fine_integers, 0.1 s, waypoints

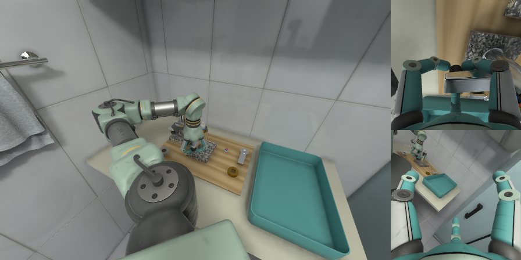R 301 -285 405, 34 94 -7, 94 -33 7, 142, tips 0 -82 147, 71 41 147, -71 41 147. L 188 569 100, 0 0 -100, 13 99 0, 24, tips 0 20 131, 17 -10 132, -17 -10 131. Base. Head 72 35. Camera 42 92 576, 25 77 -58, 95 -31 1
30087,-28506,40539,-14948,-11283,-14602,14210,0,-8182,14668,7069,4080,14674,-7071,4081,14674,18789,56872,9990,-2062,-31342,73,2409,0,2004,13140,1744,-982,13172,-1712,-1050,13127,0,0,0,12588,6151

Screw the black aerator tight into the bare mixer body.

30115,-28537,40478,-14947,-11270,-14596,14210,0,-8180,14669,7068,4079,14675,-7068,4079,14675,18793,56900,9930,-2247,-31337,70,2379,0,1921,13114,1736,-932,13161,-1646,-1060,13160,-7,-29,-6,12549,6148
